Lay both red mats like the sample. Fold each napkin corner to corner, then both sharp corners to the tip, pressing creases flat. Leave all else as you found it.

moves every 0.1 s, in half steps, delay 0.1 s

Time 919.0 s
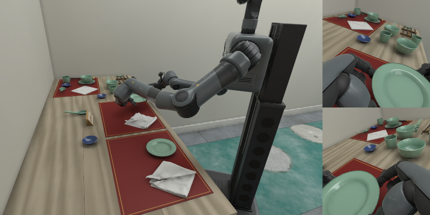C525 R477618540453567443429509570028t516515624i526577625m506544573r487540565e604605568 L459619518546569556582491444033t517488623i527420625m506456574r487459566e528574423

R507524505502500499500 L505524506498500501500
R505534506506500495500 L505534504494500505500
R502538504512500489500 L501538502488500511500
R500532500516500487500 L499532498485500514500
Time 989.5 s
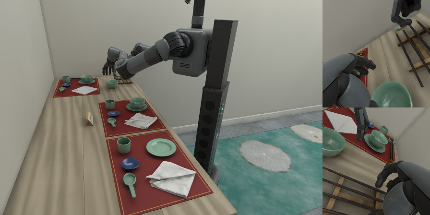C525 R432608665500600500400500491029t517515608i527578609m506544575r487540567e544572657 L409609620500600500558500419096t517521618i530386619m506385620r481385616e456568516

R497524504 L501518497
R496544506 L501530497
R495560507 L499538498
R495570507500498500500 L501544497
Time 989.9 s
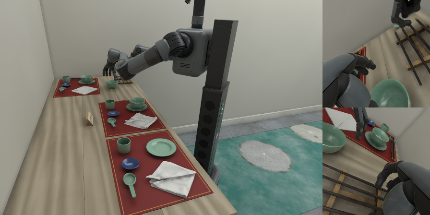C525 R432613666500600500400500491029t517515608i527578609m506544575r487540567e544573656 L409612620500600500558500419096t517521618i530386619m506385620r481385616e457570516

R496566506 L502542499
R499548503 L500532500
R502530499 L500522500
R501514497
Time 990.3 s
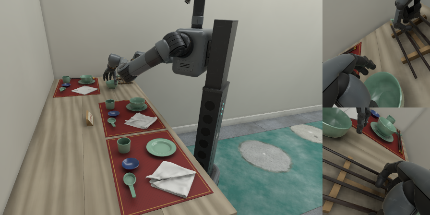C525 R431626668500600500401500490029t517515608i527578609m506544575r487540567e542576653 L409621619500600500558500419096t517521618i530386619m506385620r481385616e459572517

L502504499
hold
Rt500502499i500498500
Rt500502500m500500499r500500499 L500498500
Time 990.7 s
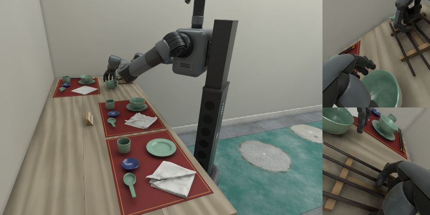C525 R431628668500600500400500490028t517516608i527577609m506544575r487540567e542577652 L409623619500600500558500419096t517521618i530386619m506385620r481385616e459573517

Rm500501500r500501500
Rt500501500m500501500r500501500
Rt500503499i500497499m500500499r500500499
Rt500501499i500499500m500499500r500499500
Rt500503500i500498500r500500499
Rt500501501i500499501m500500501r500500501
Rt500501500i500498500r500501500
Ri500499500r500500501
Rt500502499i500498499m500500499r500500499
Rt500501500i500498500m500499500r500499500
Ri500499500m500499500
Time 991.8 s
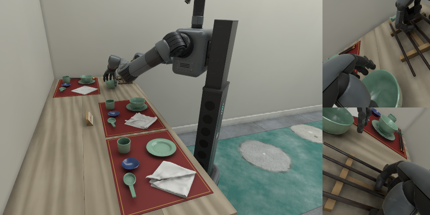C525 R431628668500600500400500490021t518520607i526572608m506544575r487541566e542577652 L409623619500600500558500419096t517521618i530386619m506385620r481385616e459573517

Rt500503500i500497500m500500499r500500499
Rt499500500i500500501m500501500r500500501
Rt500502500i500498500m500501499r500500499
Ri500498500m500500501r500500501
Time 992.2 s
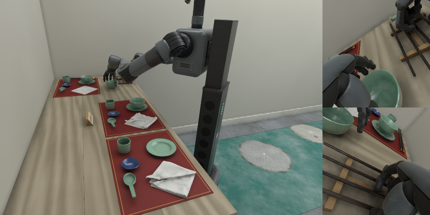C525 R431628668500600500400500490019t517522607i526571609m506544574r487540566e542577652 L409623619500600500558500419096t517521618i530386619m506385620r481385616e459573517

R500502500t500501500i500499500
Rt500503499i500497499m500500499r500500499
Rt500499500i500499500m500500501r500500501
Rt500502500i500498500m500500499r500500499
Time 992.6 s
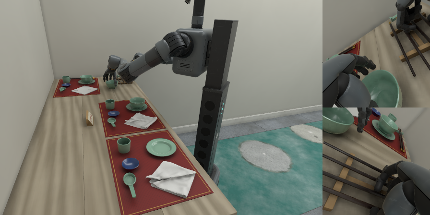C525 R431629668500600500400500490016t517524607i526568608m506544574r487540566e542577652 L409623619500600500558500419096t517521618i530386619m506385620r481385616e459573517

Rt500501501i500500501m500500501r500500501
Rt500501500i500499500
R500502500t500503499i500496499m500500498r500500498
Rt500504500i500495500m500500501r500501500 Lt500497502i500503502m500503502r500503502
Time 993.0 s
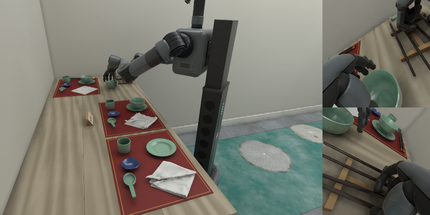C525 R431629668500600500400500490015t517524607i526567609m506544575r487540567e542577652 L409623619500600500558500419096t517521618i530386619m506385620r481385616e459573517

R500504500t500504500m500500501r500500501 Lt500497501i500502501m500501500r500504502
R500504500t500503501i500496501m500500501r500500501 Lt500493503i500504502m500502501r501507504
Rt500497500i500495500 Lt500495503i499505503m500504503r500504502
Ri500495500 Lt500491504i499510504m500510504r501508502
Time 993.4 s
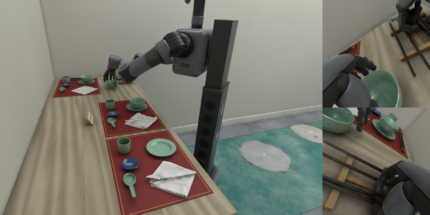C525 R431629668500600500400500490008t517529608i525562609m506544575r487540567e542577652 L409623619500600500558500419096t517516620i530389621m506387621r482390619e459573517

Ri500495500 Lt500491503i499513503m500512503r501512501
Rt500499500i500495500 Lt500489502i499511502m500512501r501510501
Ri500495500 Lt500503499i500503501m500506501
Ri500495500 Lt500506498i500500501m500506500r500504500
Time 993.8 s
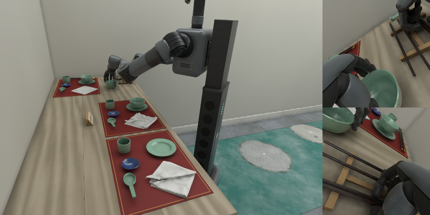C525 R431629668500600500400500490008t517525607i525555609m506544575r487540567e542577652 L409623619500600500558500419091t517508623i528401624m506400624r483401621e459573517

Rt500501500i500499499 Lt500504499i500505501m500501500r501506500
Rt500504499i500498498m500500498r500500499 Lt500496501i499507501m500501500
Rt501506499i500496497m500500497r500500497 Lt500491502i499509500m500501500
Rt501506498i500495497m500500497
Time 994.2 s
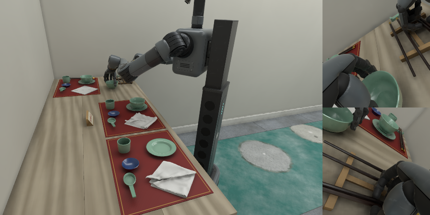C525 R431629668500600500400500490005t517527607i525553608m506544574r487540566e542577652 L409623619500600500558500419092t517512622i528404625m506403625r483407621e459573517

Rt500505498i499494497m500500497r500500497 Lt500487504i499511500m500507500r500502500
Rt500505498i499493497m500500497r500500497 Lt501487504i499511501m500507500r501507500
Rm500500497r500500497
R500502500t501503498m500500497r500500497
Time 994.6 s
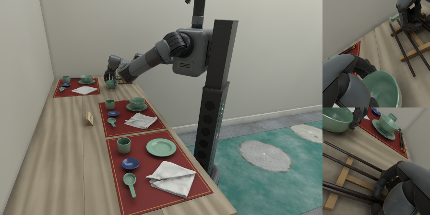C525 R431629668500600500400500490002t517530607i524553609m506544570r487540562e542577652 L410622619500600500558500419089t516512622i528407625m506406625r484412621e459573517

Rm500500497r500500497 Lt501485504m500504500r500501500
Rm500500497
Rm500500497r500501498
Rm500500497r500501498
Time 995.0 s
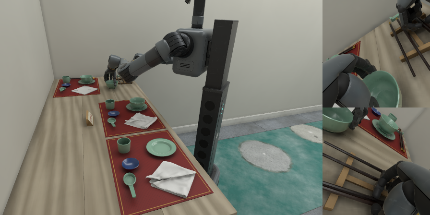C525 R431629668500600500400500490002t517530608i524553609m506544566r487540559e542577652 L410622619500600500558500419089t516512622i528407625m506406625r484413621e459573517

Rm500501498
Rt501503498r500501499
Rm500501499r500501499
Rr500501499
hold
hold
hold
hold
hold
hold
hold
hold
hold
hold
hold
Lt501486504
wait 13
Lt501487503
hold
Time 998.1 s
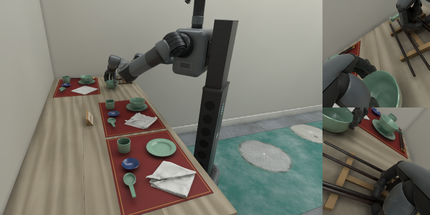C525 R431629668500600500400500490003t517530608i524553609m506545563r486543556e542577652 L410622619500600500558500419089t516512622i528407625m506406625r484413621e459573517

L500500500
R500492500 L500490500
R500482500 L498480501
R500474500 L498472501
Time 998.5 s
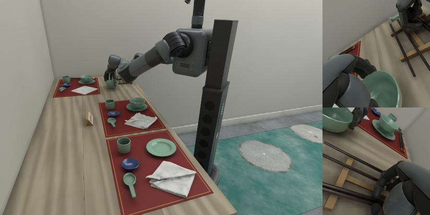C525 R431628668500600500400500490003t517530608i524553609m506545563r486543556e542577652 L409621619500600500558500419088t517511622i528407625m506406625r484413621e459573517

R500474500 L500474500
R500482500 L502482499
hold
hold
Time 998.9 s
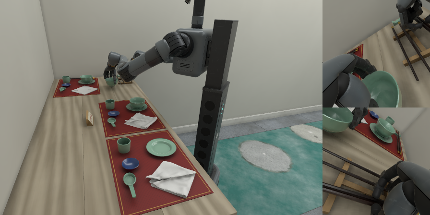C525 R431624668500600500400500490003t517530608i524553609m506545563r486543556e542576653 L409617619500600500558500419088t517511622i528407625m506406625r484413621e458572516

Ri500494496
hold
hold
hold
Rt502504497i500494497 L501498497
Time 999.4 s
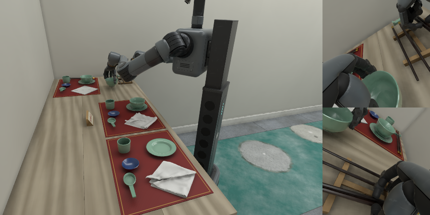C525 R431624668500600500400500490003t517530608i524553609m506545563r486543556e542576653 L409617619500600500558500419088t517511622i528407625m506406625r484413621e458572516

hold
hold
hold
R504484498500504500500 L504486500
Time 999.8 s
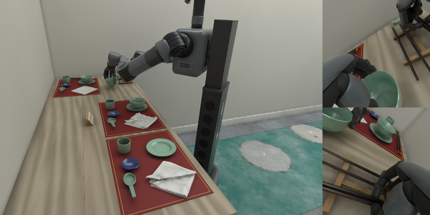C525 R431624668500600500400500490003t517530608i524553609m506545563r486543556e542576653 L409617619500600500558500419088t517511622i528407625m506406625r484413621e458572516

R511470499500508500500 L512474496
R524464499500520500500 L538464487500502500500
R537470497500530500500 L564462476
R543476496500536500500 L582464472500504500500e501510454
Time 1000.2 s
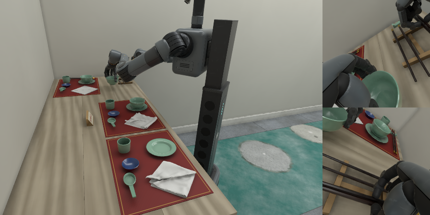C525 R433619668500600500400500498003t517530608i524553609m506545563r486543556e546576655 L413613618500600500558500418088t517511622i528407625m506406625r484413621e458572513

R545484495500538500500 L587466469500506500500
R543488496500538500500 L586470470
R541488497500538500500 L580474473499504498500
R541488497500536500500 L559480479
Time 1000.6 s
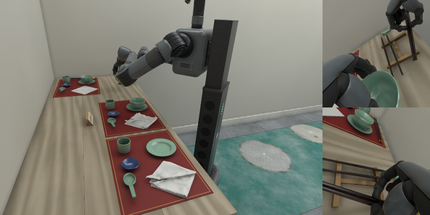C525 R443615667499600500403499525003t517530608i524553609m506545563r486543556e556581654 L431605612499600500555501417088t517511622i528407625m506406625r484413621e459575504

R541488497500536500500 L538488487
R543490496500538500500 L520494494500502500500
R543490496501536497500
R541488497501536497500
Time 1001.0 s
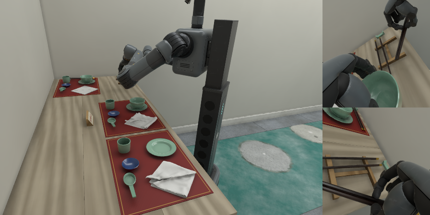C525 R452612667498600500414499551003t517530608i524553609m506545563r486543556e562585652 L440602609499600500554501416088t517511622i528407625m506406625r484413621e460576501

R541488497500536500500 L500498500499500498500
R543488496500538500500t501504497
R541488497499536498500
R537490497499532498500e507506492
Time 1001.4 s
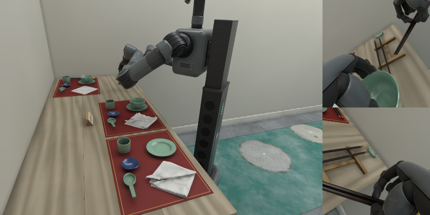C525 R461610666498600500432499573003t517530608i524553609m506545563r486543556e566589648 L440602609500600500554500416088t517511622i528407625m506406625r484413621e460576501

R529492496499526498500
R517496498502514499500
hold
R500500500
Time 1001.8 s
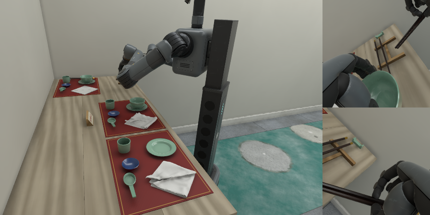C525 R467608666498600500447499585003t517530608i524553609m506545563r486543556e568590647 L440602609500600500554500416088t517511622i528407625m506406625r484413621e460576501

R498500501499500498500
R500500500
hold
hold
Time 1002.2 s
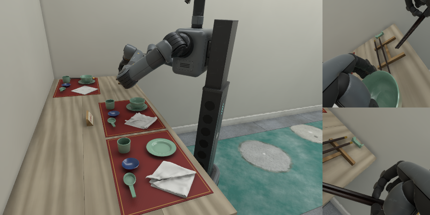C525 R467608666499600500447500585003t517530608i524553609m506545563r486543556e568590647 L440602609500600500554500416088t517511622i528407625m506406625r484413621e460576501

hold
B499500501
B494500501
B488500502
B481500504
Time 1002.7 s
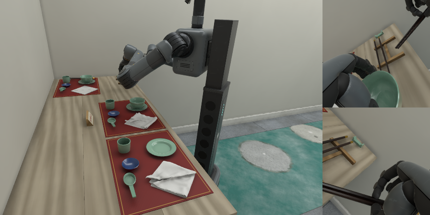C525 R468609665499600500447500585003t517530608i524553609m506545563r486543556e568590646 L441603608500600500554500416088t517511622i528407625m506406625r484413621e461576500

B475500505
B468500506
B463500507
B457500509
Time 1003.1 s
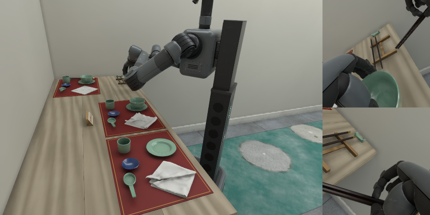C525 R477608658499600500446500584003t517530608i524553609m506545563r486543556e576590642 L451603601500600500555500416088t517511622i528407625m506406625r484413621e471576494

B452499509
B447499510
Rt502504497 B443499509
B439500509
